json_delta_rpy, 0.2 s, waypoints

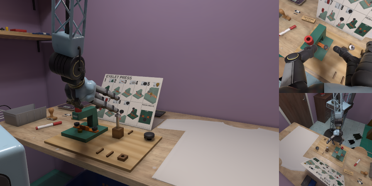R 595 456 176, 55 46 -69, 65 -76 1, 51, tips 0 -38 175, 30 124 158, 0 36 178, -30 123 158. Base. Camera 140 -244 405, 73 65 -21, 66 -75 0

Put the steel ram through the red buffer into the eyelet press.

{"arm": {"position": {"x": 34.9, "y": -44.5, "z": -7.8}, "rotation": {"roll": 2.3, "pitch": -2.2, "yaw": -6.0}, "thumb": {"thumb_x": 0.0, "thumb_y": -0.3, "thumb_z": 0.0}, "index": {"index_x": 0.0, "index_y": 0.3, "index_z": -0.3}, "middle": {"middle_x": 0.0, "middle_y": 0.2, "middle_z": -0.1}, "ring": {"ring_x": 0.0, "ring_y": 0.9, "ring_z": -1.1}}, "base": {"forward": -0.1, "left": 0.0, "turn_left": 0.0}}
